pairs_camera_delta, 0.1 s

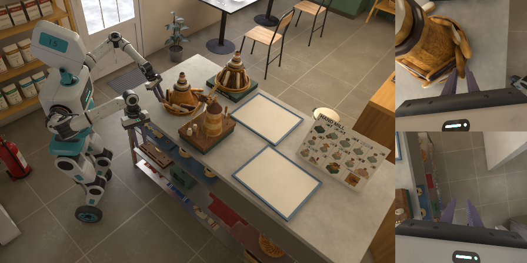R -283 61 1505, 8 83 56, -87 33 -37, 32. L -253 -228 2120, 31 74 60, -51 66 -56, 23. Base. Camera 1469, 5 -68 -73

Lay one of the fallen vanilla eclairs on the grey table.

R: position x=+0 y=+0 z=+0 | L: position x=-5 y=-10 z=-2 rotation rx=-0.1 ry=+0.0 rz=+0.0 grip=-3 | base forward=+0 left=+0 turn_left=+0.0
